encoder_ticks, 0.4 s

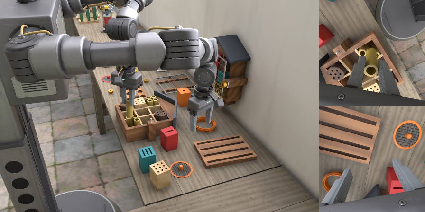R joints 97 20 -116 83 -68 9 34, 581 -199 947, 0 0 -100, -87 -49 0, 74. L joints 102 -11 -106 116 -69 3 86, 336 -41 986, 0 0 -100, -77 63 0, 24. Torso joints 800. Base. Camera 231 -1013 1585, 19 82 -54, 97 -23 0
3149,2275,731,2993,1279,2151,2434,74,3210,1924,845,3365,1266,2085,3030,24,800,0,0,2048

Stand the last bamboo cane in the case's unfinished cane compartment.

3149,2277,732,2994,1280,2151,2434,74,3188,1912,830,3348,1271,2063,3026,0,800,0,0,2048
